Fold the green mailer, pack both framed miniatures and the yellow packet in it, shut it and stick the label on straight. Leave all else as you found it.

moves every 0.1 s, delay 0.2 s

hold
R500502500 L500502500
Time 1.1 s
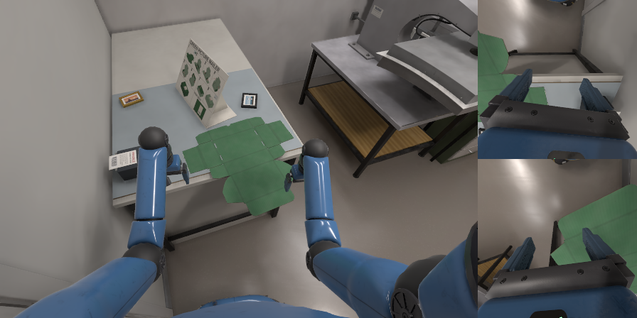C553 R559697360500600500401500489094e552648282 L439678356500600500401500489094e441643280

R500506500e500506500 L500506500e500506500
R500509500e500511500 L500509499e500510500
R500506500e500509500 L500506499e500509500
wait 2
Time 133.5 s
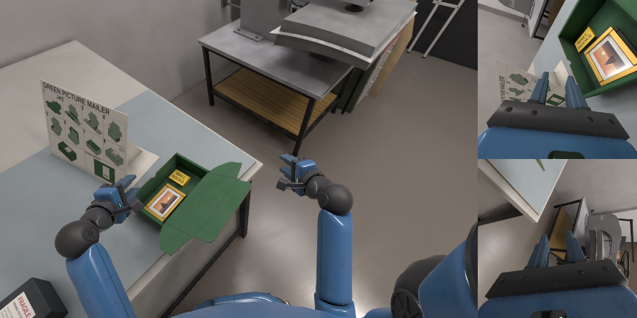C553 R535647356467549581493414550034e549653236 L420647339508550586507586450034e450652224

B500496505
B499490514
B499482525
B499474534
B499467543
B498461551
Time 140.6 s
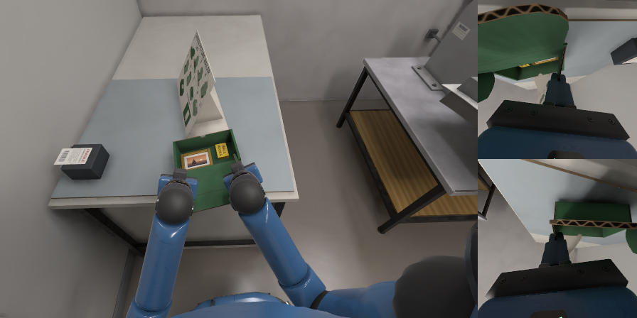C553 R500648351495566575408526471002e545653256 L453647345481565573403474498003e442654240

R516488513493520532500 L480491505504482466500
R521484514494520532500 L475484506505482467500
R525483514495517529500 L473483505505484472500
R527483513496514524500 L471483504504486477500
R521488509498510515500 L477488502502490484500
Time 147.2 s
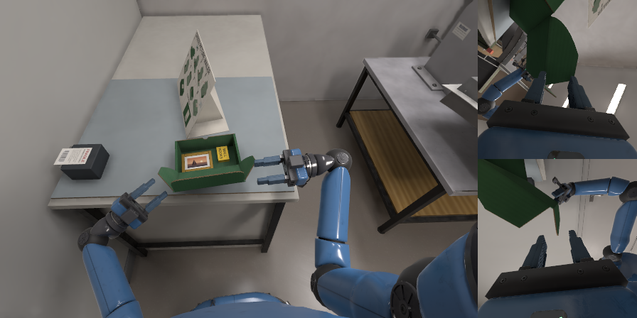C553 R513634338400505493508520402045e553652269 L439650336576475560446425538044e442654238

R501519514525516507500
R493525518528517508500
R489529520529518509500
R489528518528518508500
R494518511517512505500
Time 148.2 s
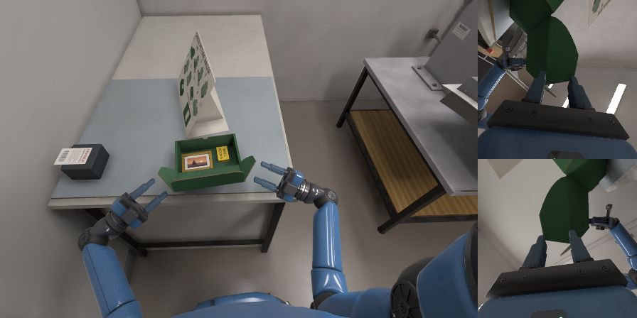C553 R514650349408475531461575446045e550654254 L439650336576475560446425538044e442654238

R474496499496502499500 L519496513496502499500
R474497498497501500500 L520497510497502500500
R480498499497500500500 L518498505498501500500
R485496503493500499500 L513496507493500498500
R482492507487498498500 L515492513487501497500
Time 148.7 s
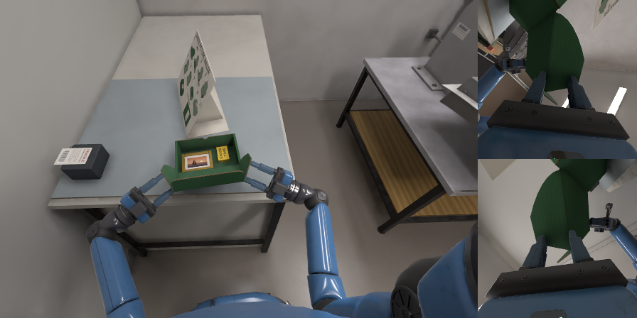C553 R505648349409477534460573444044e550654251 L446649340577477559446427542043e442654238

R479488514480497498500 L515488521480503496500
R477487520474497497500 L515486527474503495500
R476488525471498497500 L515488532471502494500
R476491527470498497500 L515491533471502493500
R476496528470498497500 L515495534471502493500
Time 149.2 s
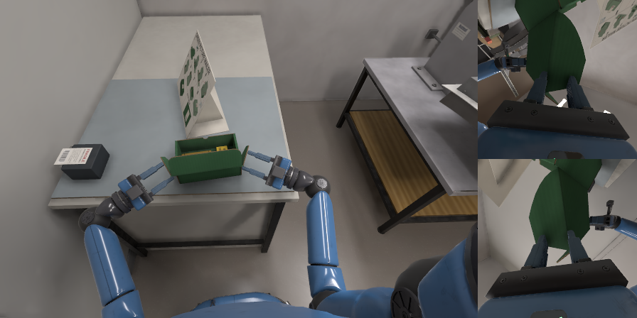C553 R504643358408492538463550422041e550654255 L445643349577492563442450565040e440654242

R476500528470498496500 L514499534471501493500
R476505527470498496500 L514504534470501493500
R476509528470499496500 L514509535470501494500
R484511531470501496500 L506512534470499494500
R494513527470500497500 L497512528471499494500
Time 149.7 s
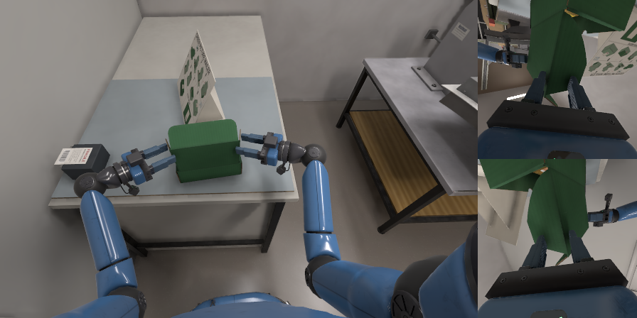C553 R497642373407515533467502406046e551651274 L446642365580515559441499581045e433651259

R497514523470501497500 L495514523471499494500
R497516521471501497500 L496516520471499494500
R497519519471501497500 L496519518472498494500
R498519517473501497500 L497520517473498494500
R505515513479501497500 L498518513477499495500
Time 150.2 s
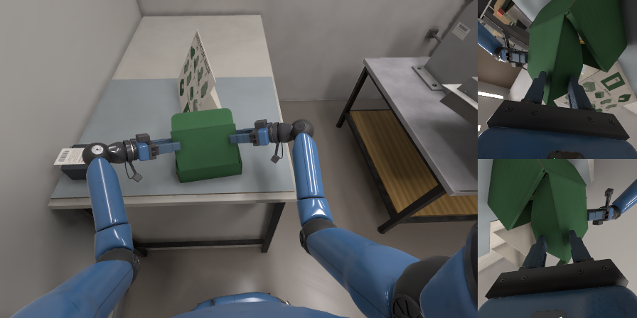C553 R494650386408535519465452419045e549642294 L446650379582535545443548567045e427643278

R515510509487501498500 L499515509482499496500
R526505506494501499500 L499511505487499498500
R531500503497501498540 L500506502492499499500
R521494492491507493500
R507490480484514487500 L501501500499500500500
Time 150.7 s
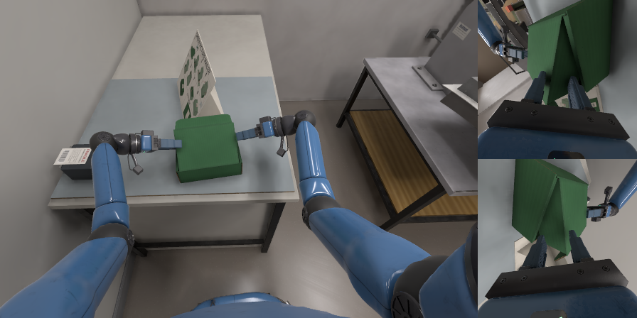C553 R502656392410542510462433437045e551635306 L445658384584543533446572544045e424635290

R498488472479517484500
R497487470477518483500
R496489471477520483500
R492492473478521483500 L500500500
R485498478483525486500
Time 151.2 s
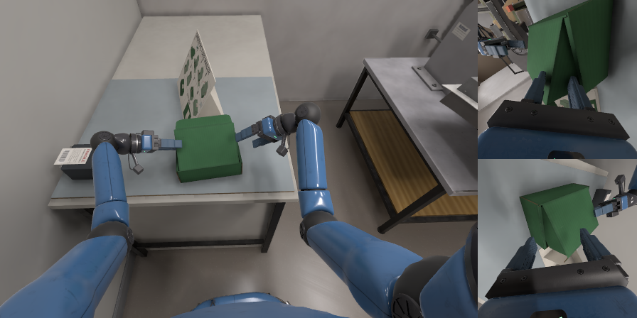C553 R505650380428568514431431476085e550640298 L445658385584543532446573542045e423634291

R478503484490530489500
R472506487494533491500
R469508489495534492500
R469509490497534495500
R469509491500534499500
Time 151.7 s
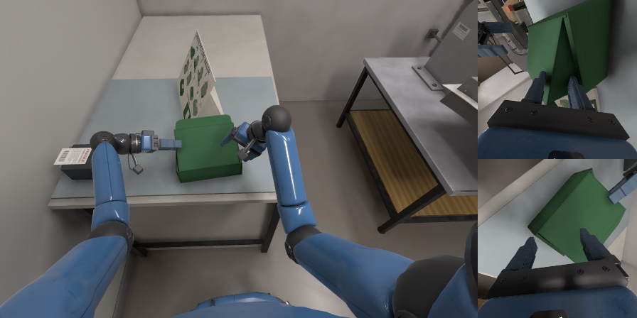C553 R495650370453585525420447528085e539644290 L445658384584543532446573543045e423635291

R469508492504533504500
R469507493508533508500
R471507493509533510500
R473507494510532510500
R478510499508525508500
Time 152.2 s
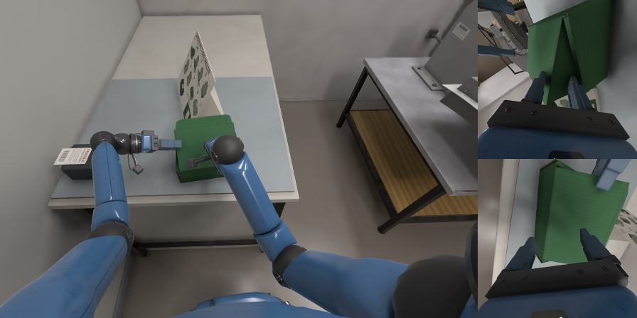C553 R476656366478582553458443571085e530647279 L445658384584543532446573543045e423635291

R484514506505516505500
R490518513502508502500
R495520516
R499515514503500501500
R500507507506500502500
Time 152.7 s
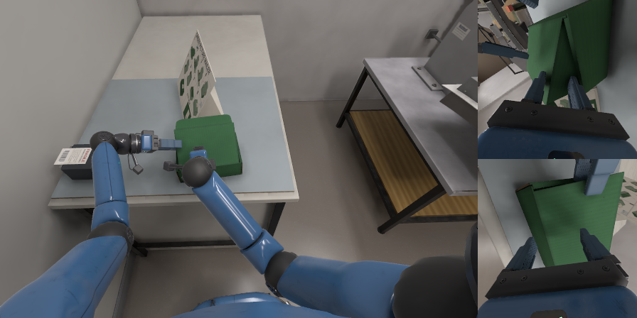C553 R467663368491574567489433573085e525647275 L445658384584543532446573543045e423635291

R500502501505500501500
hold
R500500500501499500500
hold
hold
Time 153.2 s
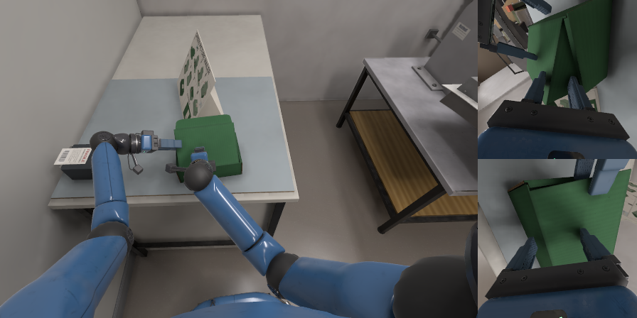C553 R466666371490569571490428569085e526647274 L445658384584543532446573543045e423635291

L493500499
L484500498
L475500496
L470497497500499501460
L476484509498496506460
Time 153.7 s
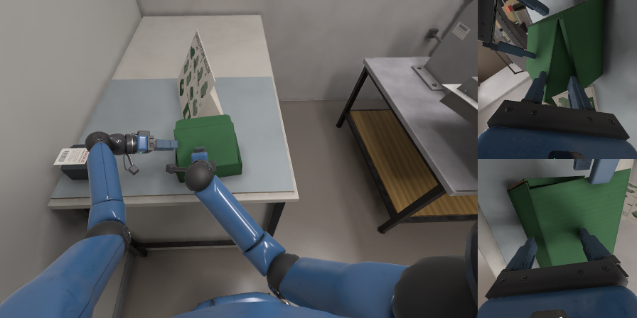C553 R466666371489569571489428568085e526647274 L440658384584543532446573543045e421634291

L486470522497492511460
L494466527497491513462
L497469527498491512500
L502478528498491512500
L508489529497491512500
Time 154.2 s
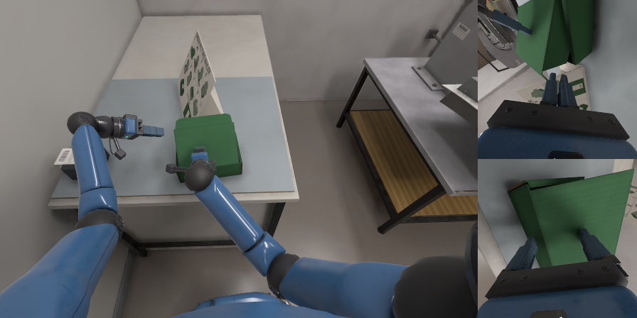C553 R466666371489569572489428568085e527647274 L431646392572557539431565533002e418629296

L516497533497491512500
L522502537497491512500
L524505536498491513500
L524507531498491513500
L524511521498491511500
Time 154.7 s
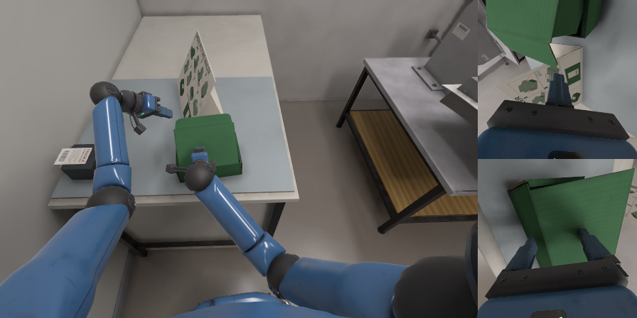C553 R467666371489569572489428568085e527647274 L439643410550573546414548517000e425620306

L524515511498492510500
L523518502498493510500
L520516498498494508500
L511510498499497505500
hold
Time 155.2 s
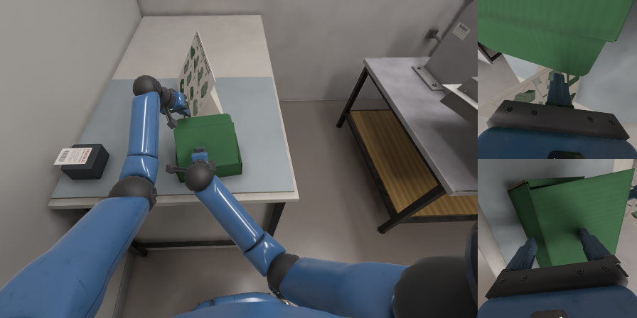C553 R466666371489569572489428568085e527647274 L450649418529582549405531503000e438617311

L500500500
hold
L501501499
R500500502 L502508497501500500500
R501500504 L503515494
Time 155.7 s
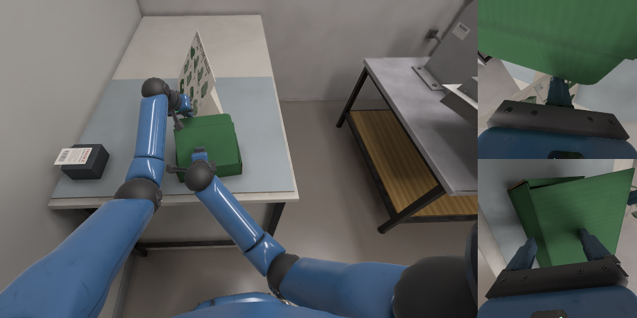C553 R467666371489569572489428568085e527647274 L453652417524584549404527500000e441618310

R501500504 L503520490494500499500
L502521488487500498500
L502518485484500497500
L502516482482500497500
L501510480483500497500
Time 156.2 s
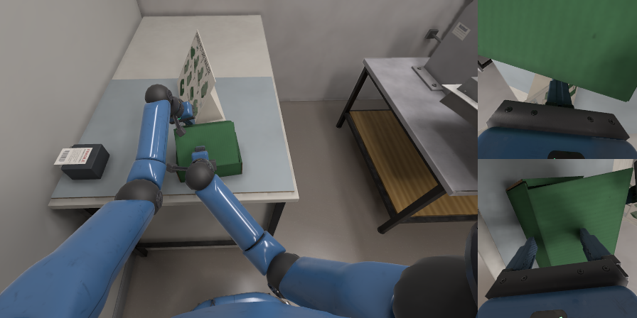C553 R467666372489569572489427568085e526647275 L454660413525588539404529497000e441619310

L500504481486500498500
L500501484489500499500
R500502501499501500500 L501499487492500499500
R500503502497501499500 L500501492495500499500
R500505502494500499500 L499503498
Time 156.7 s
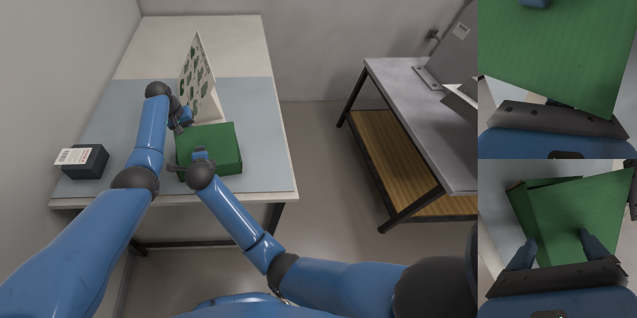C553 R467666372489569572489427568085e526647274 L455665404529595515405530489000e440612315

R500507503493500499500 L499505500499500500500
R500508504492500498500 L500505501498500500500
R500510504491500498500 L500505502
R500512505491501498500 L499503504
R500514505492501498500 L499503506
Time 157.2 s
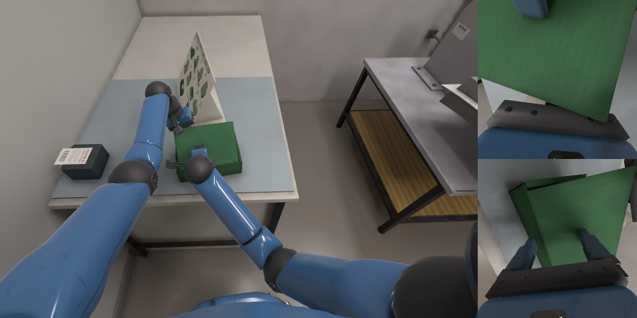C553 R466666373490574566489433573085e524646278 L454666403530595510406531488000e440609317

R500516506492500498500 L499502508501499500500
R500515505492500498500 L499501506
hold
hold
hold
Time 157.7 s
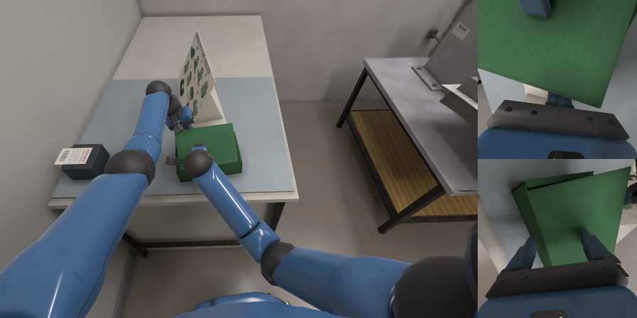C553 R466668373491579560488439578086e523644280 L454667405530595510406531489000e439603320

hold
R501503502497499499500 L494490503502500501500
R501504504495497499500 L487482506505499501500
R500507503494498499500 L480481503506499501500
R500510502494500499500 L475487497506499501500
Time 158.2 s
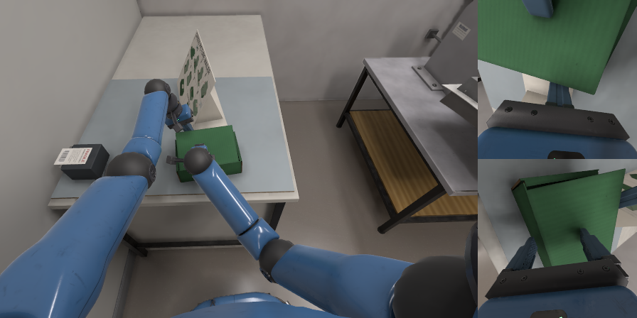C553 R466669374491581557487442580085e522644282 L453664406529595513405531489000e439605319

R500511501 L469487494507499501500
R500511500497500499500 L465487492507499501500
R500510500 L468488492506499501500
R500512500499500500500 L475491494505500501500
R500513500 L486496498503500501500
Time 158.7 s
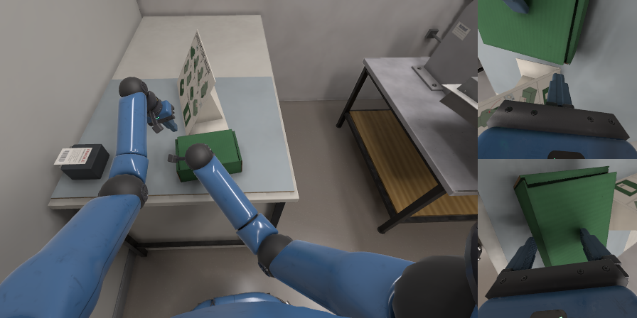C553 R466673375491585553485447583086e521642285 L437656404527593526405530490000e433616312

R500513500498500499500
R500513499 L499502503
R501511499496498498500
R502501496499488494500
R504489493502478490500
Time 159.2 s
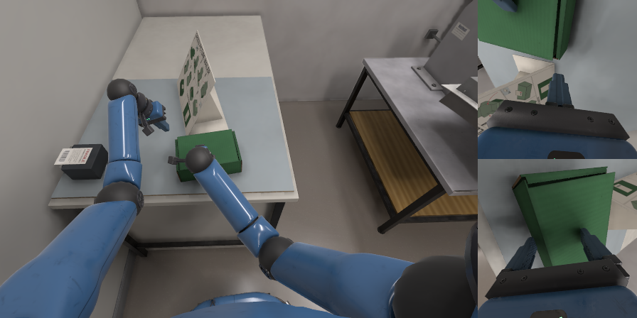C553 R466673375490582556486443581087e522643284 L432654403526592530405530491000e430619309

R509480492505473488500
R516476492507472489500
R520479492507472489500
R522481494507473489500
R523486499508473489500
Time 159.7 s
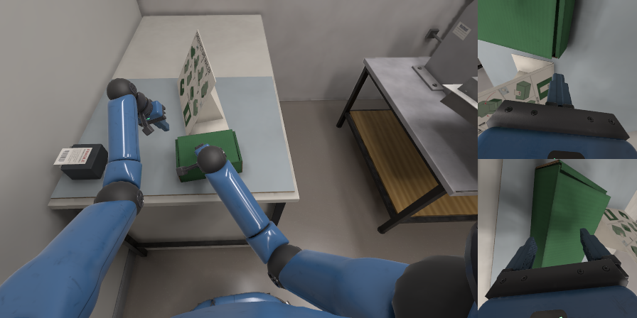C553 R472665371481580557444443560085e527646279 L432655402526592529405530491000e430619309

R524491504508472489500
R526495506508473489500
R527496507508473489500
R527497507508472489500
R528497507508472489500
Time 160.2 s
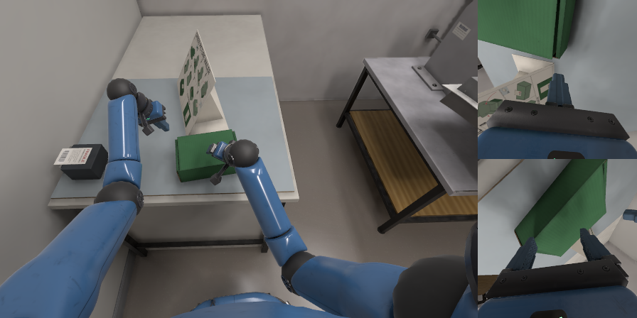C553 R485659372468577555413453515085e536649275 L432655402526592529405530491000e430619308

R527497507508474489500
R524497507508476491500
R514499504505485494500
R505500501
hold
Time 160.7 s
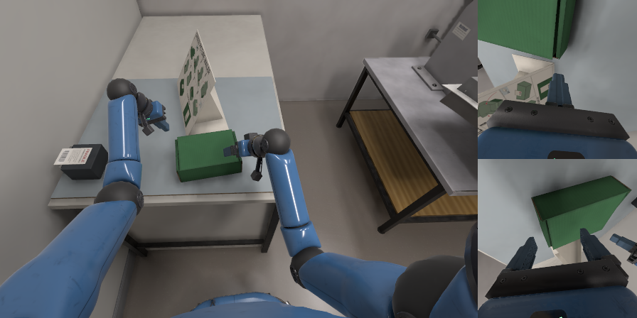C553 R499657375457576548411471466085e542649278 L432655402526592529405530491000e430619309

hold
hold
hold
L516502497500499501500
L532505493500499502500
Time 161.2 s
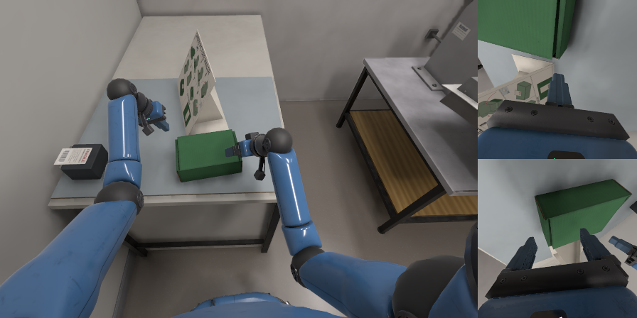C553 R499658375457577547411472464085e542649279 L432655403526592529405530491000e430619309

L539507490499499503500
L539505491499499504500
R500499500 L532505493500499503500
L523506495500499502500
L512510497
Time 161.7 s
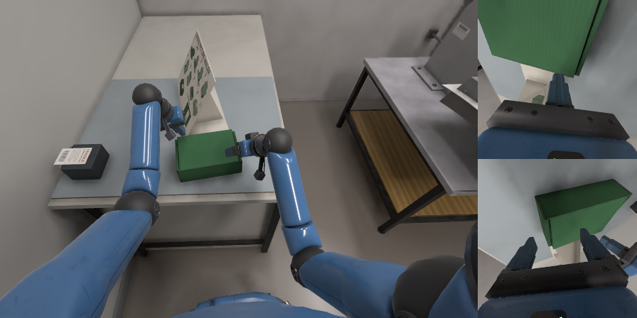C553 R499658375457577547411472464085e542649279 L449657399521593529404525489000e439624305

L504512499
L501509499
hold
hold
hold
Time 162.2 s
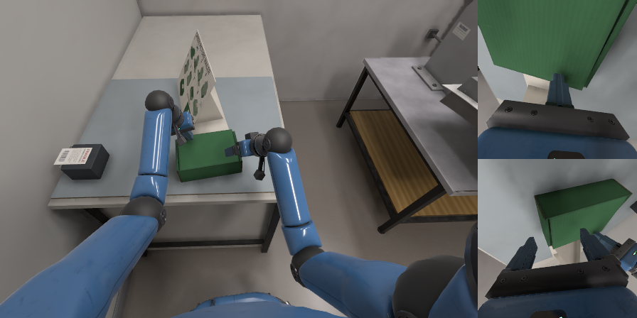C553 R499657375457577547411472464085e542649279 L454662397519594529404524488000e443627303

hold
L500500500
L500502500
L500505500
L500506499
L500505499
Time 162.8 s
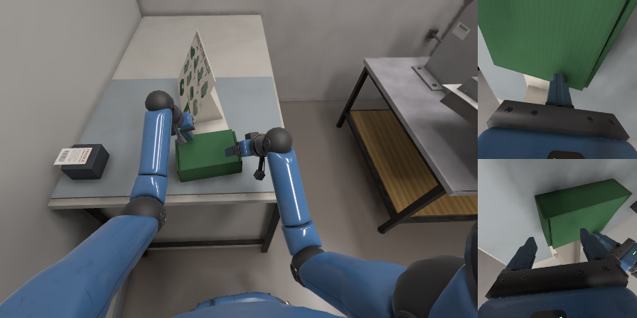C553 R499657376457577547411472464085e542649279 L454662397519594529404524488000e442627303

L500505500
L500507500
L500509499
L500501501
L500500500
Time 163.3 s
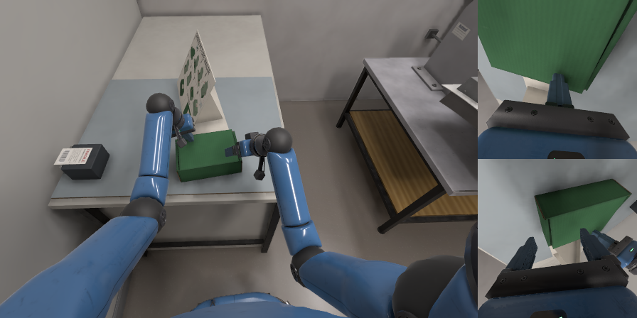C553 R499657376457577548411472464085e542649279 L454664398519593530404524489000e442627303

hold
hold
hold
hold
L500503499
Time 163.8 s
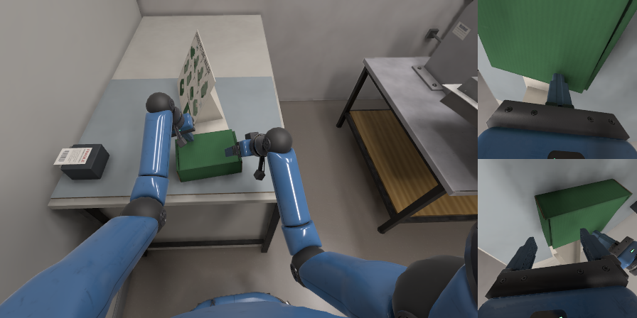C553 R499657376457577547411472464085e542649279 L454664397519594529404524488000e442627303

L500504499
L500506499
L500507499
L500508499
hold
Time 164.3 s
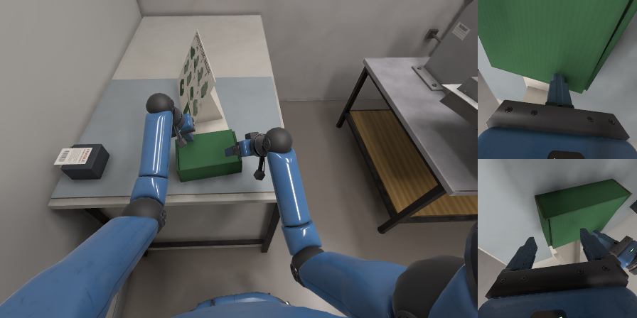C553 R499657376457577548411472464085e542649279 L454664398519593530404524489000e442627303

L500508499
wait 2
R496501509496500498490 L500501499
R492502517492501497500 L500494499498500500540
R489502523489501496500 L498493499498500500540
R487503524487501495500 L495494498497500500540
R487502525487501494500 L494497496496500499540
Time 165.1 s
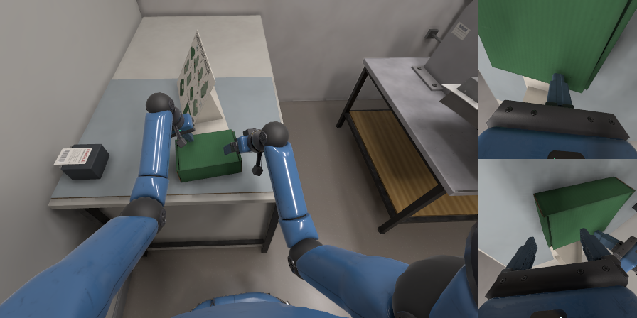C553 R498658379459580543410472466085e540646285 L454663397519594529404524488000e442627303

R488502524487501494500 L494497495495501499540
R489501522488501495500 L494497496496501499540
R490501521489501496500 L495498497496500499527
R491501518490501496500 L496499497496500500500
R492501516492500496500 L496498497497500500500
